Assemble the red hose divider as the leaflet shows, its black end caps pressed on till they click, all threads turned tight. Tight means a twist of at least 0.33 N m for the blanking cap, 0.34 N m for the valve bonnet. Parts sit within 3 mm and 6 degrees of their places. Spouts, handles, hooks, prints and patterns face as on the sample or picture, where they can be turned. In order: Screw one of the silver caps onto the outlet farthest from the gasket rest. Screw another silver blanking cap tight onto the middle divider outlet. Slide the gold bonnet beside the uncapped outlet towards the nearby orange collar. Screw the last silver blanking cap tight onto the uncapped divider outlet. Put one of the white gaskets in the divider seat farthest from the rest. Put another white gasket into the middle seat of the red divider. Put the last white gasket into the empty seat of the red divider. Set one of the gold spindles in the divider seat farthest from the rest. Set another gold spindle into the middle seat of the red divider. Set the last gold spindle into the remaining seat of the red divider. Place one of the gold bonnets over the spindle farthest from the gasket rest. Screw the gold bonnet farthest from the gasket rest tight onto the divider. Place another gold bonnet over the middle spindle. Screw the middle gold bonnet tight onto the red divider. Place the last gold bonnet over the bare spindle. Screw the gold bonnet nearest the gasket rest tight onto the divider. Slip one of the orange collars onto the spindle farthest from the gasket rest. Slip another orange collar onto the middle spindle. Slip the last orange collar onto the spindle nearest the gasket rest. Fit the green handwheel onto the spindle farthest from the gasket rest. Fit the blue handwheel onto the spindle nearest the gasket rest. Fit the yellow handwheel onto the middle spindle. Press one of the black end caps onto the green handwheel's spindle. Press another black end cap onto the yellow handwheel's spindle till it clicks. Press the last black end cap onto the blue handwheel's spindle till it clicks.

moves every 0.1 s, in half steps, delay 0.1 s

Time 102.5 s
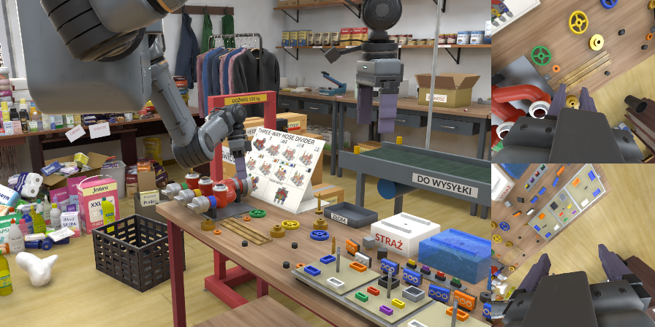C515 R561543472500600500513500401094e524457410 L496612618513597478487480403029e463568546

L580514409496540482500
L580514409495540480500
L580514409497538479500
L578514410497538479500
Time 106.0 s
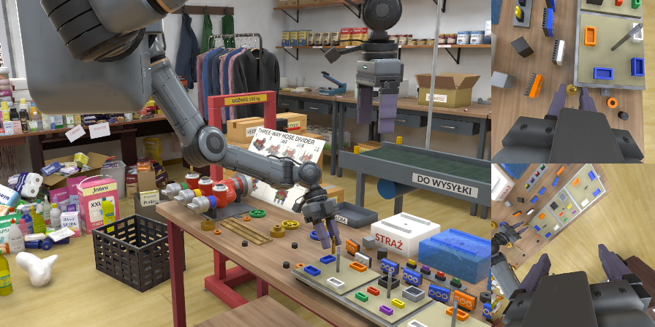C515 R561543472500600500513500401094e524457410 L558642548527585454413500450029e470565538

hold
hold
hold
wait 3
L500488500
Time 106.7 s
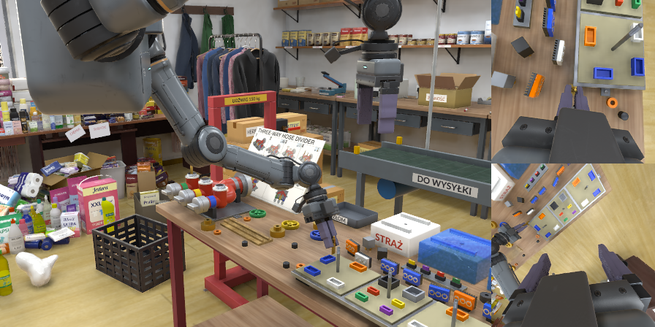C515 R561543472500600500513500401094e524457410 L558642548527585454413500450009e470565538

L500470500501498502500
L501446502502486508500
L504414512502472517500
L489420523502454528500
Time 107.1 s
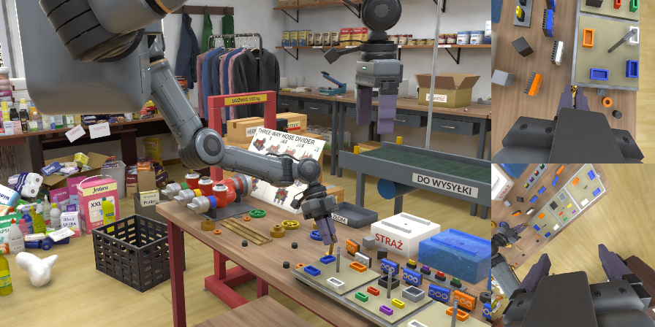C515 R561543472500600500513500401094e524457410 L557636548526586456416498446009e469566533

L468434531506440535500
L455448544509434536500
L450462556510432533500
L444478563511430530500
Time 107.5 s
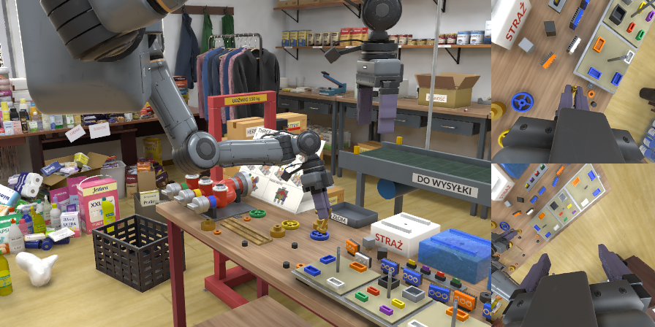C515 R561543472500600500513500401094e524457410 L552621555520593471448485416009e465567525

L441488567513430527500
L441490567515430522500
L441490567516428519500
L441490567519428515500
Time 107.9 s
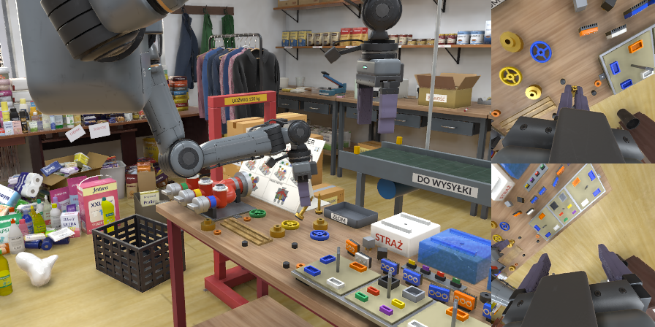C515 R561543472500600500513500401094e524457410 L539617569512599489502489401009e454572532

L441488567520428513500
L441488567521428507500
L441488567522428505500
L439488566523428502500
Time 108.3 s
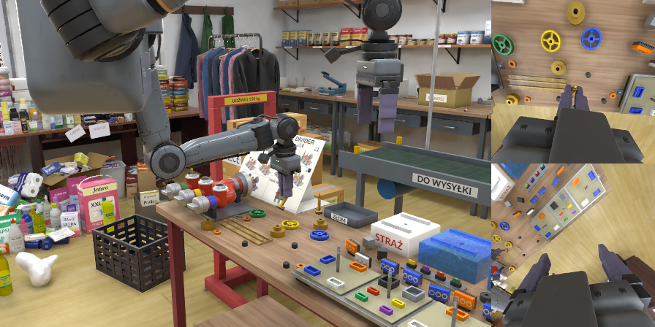C515 R561543472500600500513500401094e524457410 L526615584503600509556506417009e441574546

L441488567526428498500
L441488567528428493500e446482571
L441486567529430490500e448476570
L441486565530432488500e448468575
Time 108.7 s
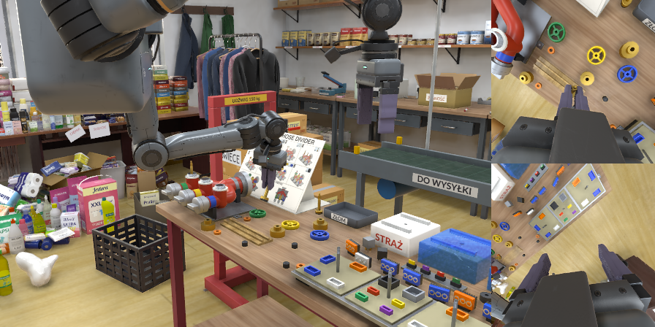C515 R561543472500600500513500401094e524457410 L513612599494596528591516462009e429572562

L441486567532434484500e453460577
L440484568533436481500e453456572
L434484570531442482500
L427484578519466488500
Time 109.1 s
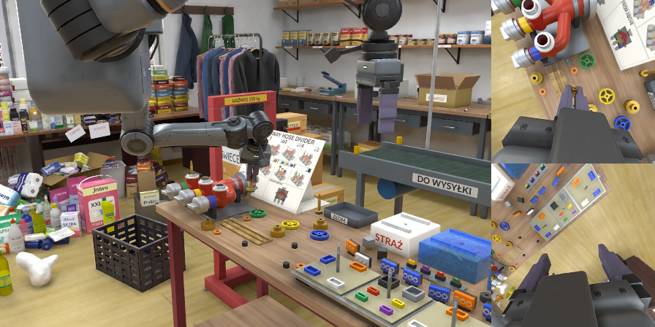C515 R561543472500600500513500401094e524457410 L499609614486588546599507515009e417563579

L422482585506488495500
L416484588
L416484588
L416482588501500502500
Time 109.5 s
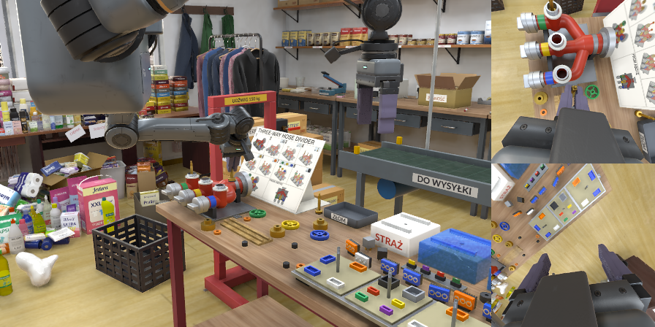C515 R561543472500600500513500401094e524457410 L482605633484585550595500531009e405560579

L416486588
L425498579
L438510564
L463520538
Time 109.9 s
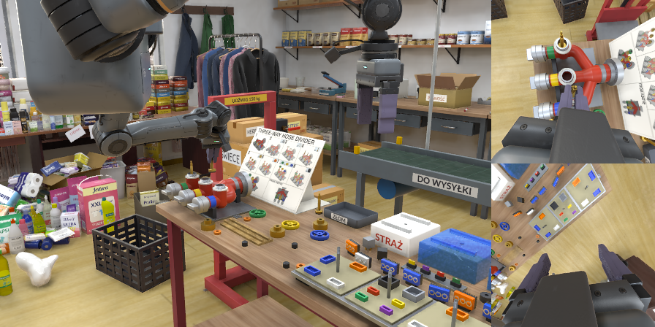C515 R561543472500600500513500401094e524457410 L464603652483585550595500531009e402564569

L486524516
L497516504
hold
hold
